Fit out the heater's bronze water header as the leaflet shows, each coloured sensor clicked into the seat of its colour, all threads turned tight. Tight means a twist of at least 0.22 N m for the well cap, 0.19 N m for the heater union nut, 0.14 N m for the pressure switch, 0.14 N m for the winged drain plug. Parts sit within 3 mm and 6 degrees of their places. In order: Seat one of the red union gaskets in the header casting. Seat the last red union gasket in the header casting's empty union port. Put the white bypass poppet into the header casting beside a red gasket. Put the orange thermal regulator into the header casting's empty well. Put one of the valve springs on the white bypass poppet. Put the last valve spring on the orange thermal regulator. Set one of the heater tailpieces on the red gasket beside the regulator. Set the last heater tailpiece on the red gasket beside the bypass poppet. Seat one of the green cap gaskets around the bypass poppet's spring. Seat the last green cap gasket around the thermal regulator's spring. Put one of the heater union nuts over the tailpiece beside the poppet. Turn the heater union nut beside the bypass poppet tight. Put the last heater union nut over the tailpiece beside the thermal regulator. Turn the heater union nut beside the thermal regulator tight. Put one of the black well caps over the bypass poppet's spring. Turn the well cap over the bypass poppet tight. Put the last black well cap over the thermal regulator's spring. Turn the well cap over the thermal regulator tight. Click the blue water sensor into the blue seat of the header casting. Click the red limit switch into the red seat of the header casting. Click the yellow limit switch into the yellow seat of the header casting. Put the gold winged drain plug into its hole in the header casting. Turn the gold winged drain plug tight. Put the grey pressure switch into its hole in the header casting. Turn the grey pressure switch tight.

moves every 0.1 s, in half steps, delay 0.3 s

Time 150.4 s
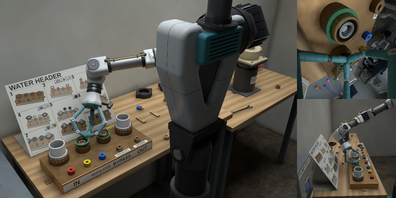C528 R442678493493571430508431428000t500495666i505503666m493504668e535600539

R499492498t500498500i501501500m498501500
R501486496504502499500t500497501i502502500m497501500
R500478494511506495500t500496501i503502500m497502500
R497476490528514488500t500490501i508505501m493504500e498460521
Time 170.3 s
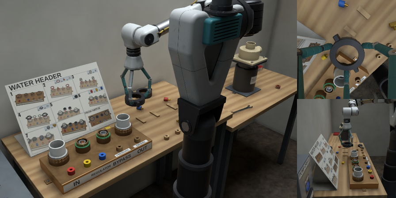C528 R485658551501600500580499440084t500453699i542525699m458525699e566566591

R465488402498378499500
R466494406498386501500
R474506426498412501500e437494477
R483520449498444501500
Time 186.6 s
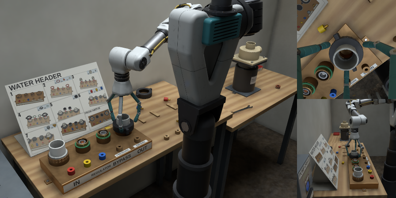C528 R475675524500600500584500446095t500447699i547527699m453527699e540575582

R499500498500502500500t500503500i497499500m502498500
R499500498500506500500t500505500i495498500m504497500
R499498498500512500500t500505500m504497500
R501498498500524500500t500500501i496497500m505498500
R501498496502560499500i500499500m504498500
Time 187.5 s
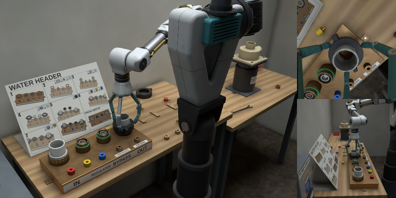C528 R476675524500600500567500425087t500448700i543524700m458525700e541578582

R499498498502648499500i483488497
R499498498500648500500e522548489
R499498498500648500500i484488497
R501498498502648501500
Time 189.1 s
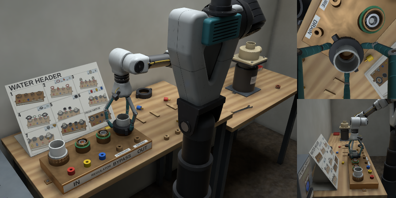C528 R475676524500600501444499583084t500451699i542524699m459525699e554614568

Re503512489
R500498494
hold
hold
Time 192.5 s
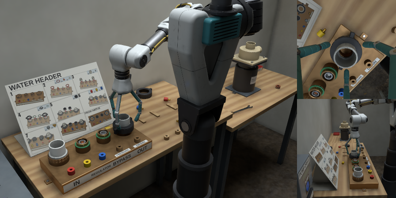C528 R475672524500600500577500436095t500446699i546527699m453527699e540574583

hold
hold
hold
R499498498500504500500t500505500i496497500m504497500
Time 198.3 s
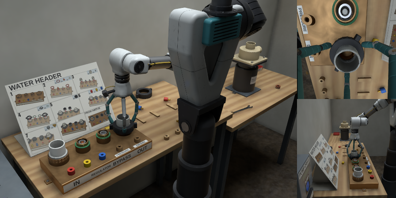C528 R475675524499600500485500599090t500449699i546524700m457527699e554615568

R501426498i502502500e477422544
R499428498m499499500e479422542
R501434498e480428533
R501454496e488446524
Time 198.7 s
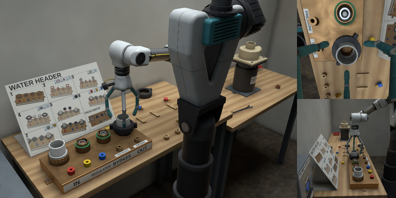C528 R475665524499600500485500599102t500442699i550528700m450530699e551605574

hold
hold
hold
R499498498
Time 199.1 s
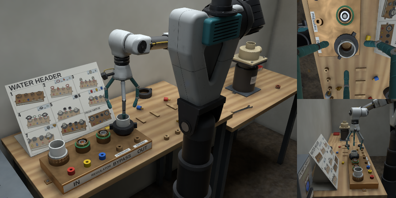C528 R475657524499600500485500599102t500442699i550528700m450529699e548596578

hold
R502500508500498500500i500501500
R505504526500496500500
R511508553500492500500
R516514583500486500500
R521518608500482500500
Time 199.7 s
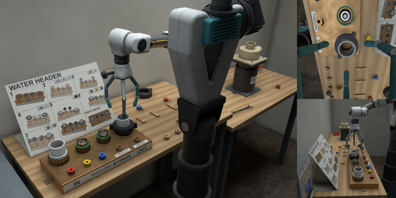C528 R475656524499600500485500599103t500442699i550529700m450529699e548595578

R525524630502478499500
R527526642502476499500
R528526648502474499500
R529526650500474500500e575468522
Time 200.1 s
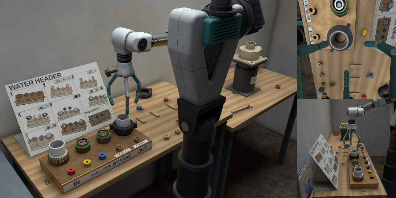C528 R478659539499600500477500597103t500442699i550529700m450529699e560592583

R529526652500474500500e568468518
R528526652501476502500e558470514
R529526652502476501500
R529526650502474499500
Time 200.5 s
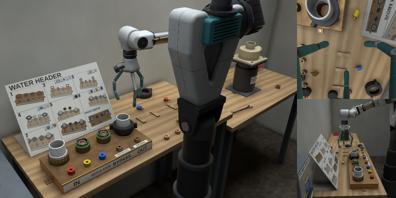C528 R483664563500600500464500593103t500442699i550529700m450529699e572588587

R529526650502474499500
R527528650502474499500
R529530650502474501500
R528530646502476501500
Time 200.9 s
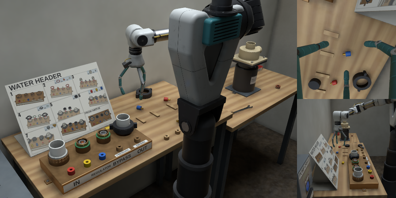C528 R487668588500600500451500587103t500442699i550529700m450529699e579584588

R528530640502476501500
R524530624502478499500e473500500
R520532607502480499500e466500499
R515532579502486499500
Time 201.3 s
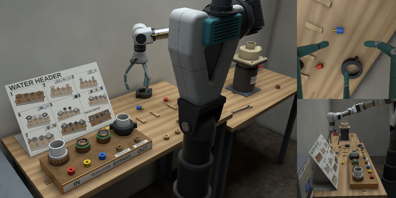C528 R492674613500600500439500579103t500442699i550529700m450529699e579584588

R511536553502490499500
R506530527
hold
hold
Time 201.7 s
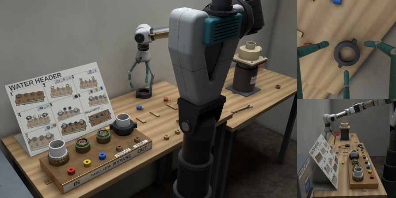C528 R495679629500600499432501573103t500442699i550529700m450529699e575584588

hold
hold
R501516496501500502500
R500532494
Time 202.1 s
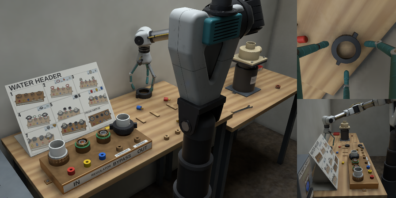C528 R496683633500600500430500571103t500442699i550529700m450529699e572585587

R500542494
R498540494
R499526496
hold
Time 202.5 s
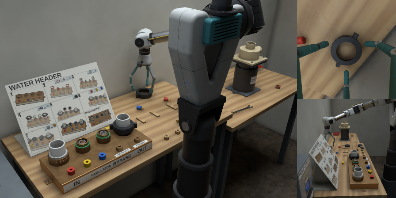C528 R496687632499600500430500571103t500442699i550529700m450529699e572587587

R501502498
hold
hold
hold
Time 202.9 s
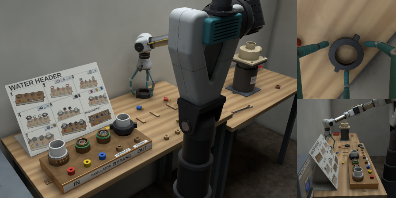C528 R496691632499600500430500571103t500442699i550529700m450529699e571589586

Rt500506500i496497500m504498500
hold
Rt500506500i496498500m504498500
Rt500505500i496498500m504497500
Rt500505500i496498500m504497500
Rt500505500i496498500m504498500
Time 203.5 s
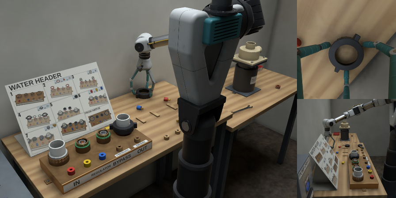C528 R496691632499600500430499571093t500448699i546527700m454527699e571589586

Rt500500501i496498500m501500500
Rt500506499i493495499m508496499
Rt500513499i484491498m516490498
Rt500519497i478487496m523486496
R499488496
R499472496
R501444496t500516498i478487497
R504416493
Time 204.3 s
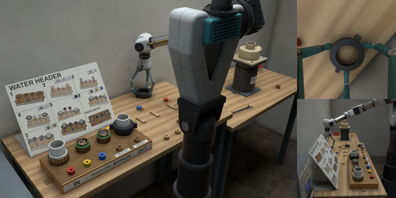C528 R496691632499600500430500571084t500454699i542525699m457525699e571589586

R517404480e544456516
R532408459e567456514
R546428445e578462511
R552454437
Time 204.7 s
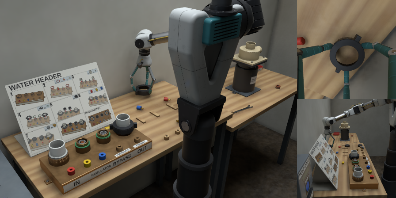C528 R496684632499600500430499572083t500454699i542525699m457525699e573586587

R543474448
R527488465
hold
R502496493
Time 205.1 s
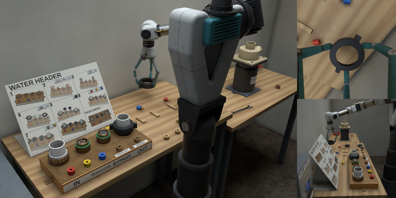C528 R503672624499600501430499572083t500454699i542525699m457525699e588579589

hold
hold
B498503500
B494512500
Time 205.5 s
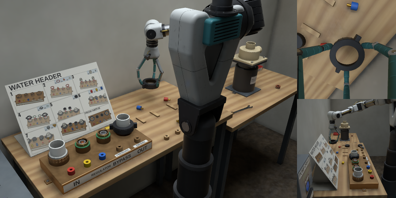C528 R505671621499600500430499572083t500454699i542525699m457525699e590579589

Ri478488497m523485497 B487526500
B481539500
B476548501
B473553501
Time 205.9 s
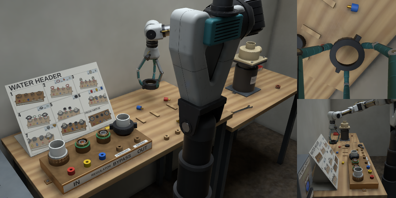C528 R505672619499600500430500572083t500454699i542525699m457525699e589579587

B472553501
B474549500
B478541500
B483531500
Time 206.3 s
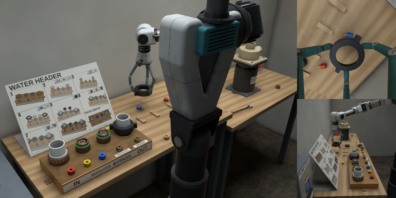C528 R492670593500600500430499571083t500454699i542525699m457525699e577579561

B490519500
hold
hold
hold
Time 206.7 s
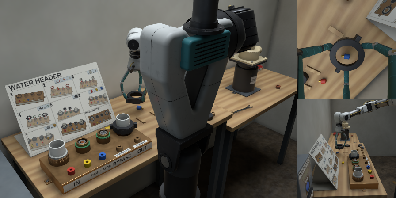C528 R487670577500600501430499571083t500454699i542525699m457525699e573579546

hold
hold
hold
hold
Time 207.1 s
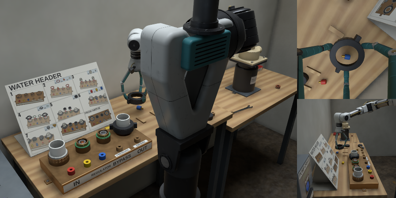C528 R489671580499600500430500571083t500454699i542525699m457525699e573579546

Rm523487496
hold
hold
R501476496
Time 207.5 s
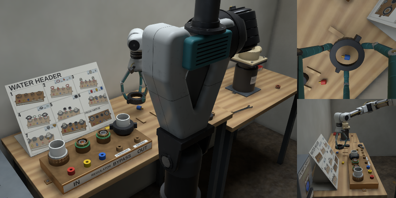C528 R487671578499600500430499571083t500454699i542525699m457525699e572579546

R498454492500496500500
R481434472500476500500
R465428445500450500500
R447436419500420500500
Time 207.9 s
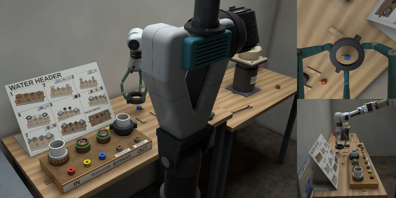C528 R487668578499600500430499571083t500454699i542525699m457525699e573578546

R436450402502398499500e467482508
R430466393502386499500
R428474390500380500500
R428482390499380498500
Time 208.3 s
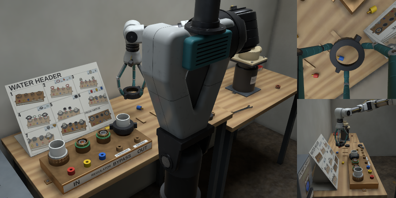C528 R480659568499600500409499541083t500454699i542525699m457525699e570575547

R428484390499378498500
R428488388500378500500e431496499
R428490388500378500500e426494496
R428492388500378500500e421494494
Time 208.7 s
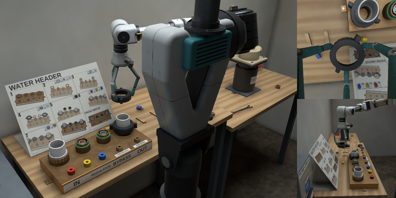C528 R470656553499600500401499483083t500454699i542525699m457525699e563574548

R428494388500378500500e418496490
R426494388500378500500e415496487
R426494388500378500500e410494483
R428494388500378500500
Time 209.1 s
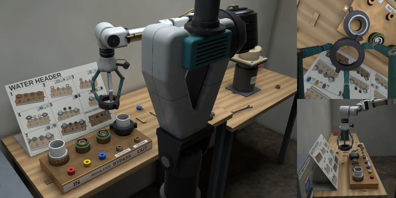C528 R457654533500600500441500419083t500454699i542525699m457525699e547574547

R428494388498378501500
R428494388498378501500
R428494388501378502500
R428496388501378502500
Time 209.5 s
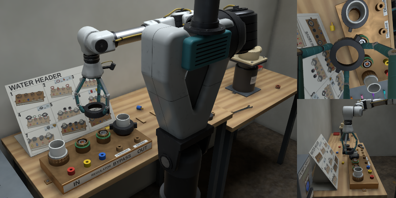C528 R445654515500600500506500400083t500454699i542525699m457525699e531573544

R428498390501378502500
R428500388500378500500e403486447
R428502390500380500500
R432504395501386502500
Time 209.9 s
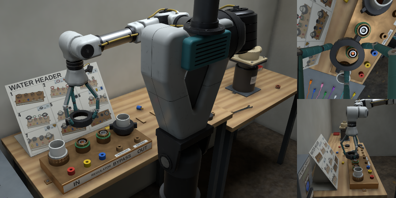C528 R433654498500600500568500426083t500454699i542525699m457525699e515572537

R440510407499398502500
R457520429499426502500
R472528454500454500500
R487524477500478500500
